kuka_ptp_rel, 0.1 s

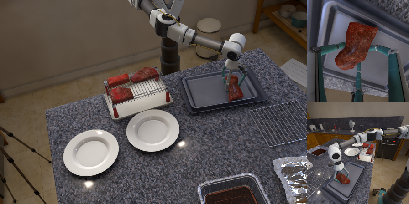R joints 86 -13 -100 45 -87 80 -25, 546 234 40, 0 0 -100, -11 -99 0, 61, tips 0 -48 199, 26 19 199, -24 17 198. Torso joints 450. Base. Camera 1710 -300 1258, -68 6 -73, 16 98 -7

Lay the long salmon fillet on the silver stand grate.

PTP_REL {A1 0.52, A2 0.16, A3 0.28, A4 0.48, A5 0.19, A6 0.43, A7 0.28}
GRIP(39.4)
SET_thumb({thumb_x 0.0, thumb_y 1.0, thumb_z -0.9})
SET_middle({middle_x 0.7, middle_y -1.2, middle_z -0.3})
